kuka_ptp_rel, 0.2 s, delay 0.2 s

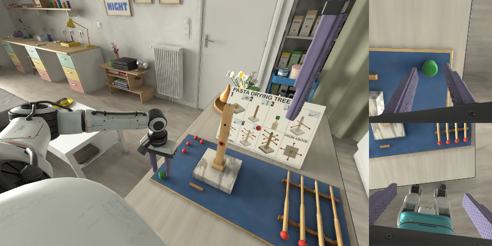R joints 122 3 -73 73 -63 115 -99, 372 22 509, 0 0 -100, 0 -100 0, 128. L joints 29 76 -47 102 74 -77 48, 378 445 54, -1 0 -100, -43 90 1, 50. Torso joints 399. Base. Head 45 36. Camera 132 62 624, 57 57 -59, 71 -71 0

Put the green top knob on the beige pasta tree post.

L: PTP_REL {A1 -0.45, A2 -0.88, A3 -0.41, A4 -0.94, A5 -0.77, A6 0.79, A7 -0.13}
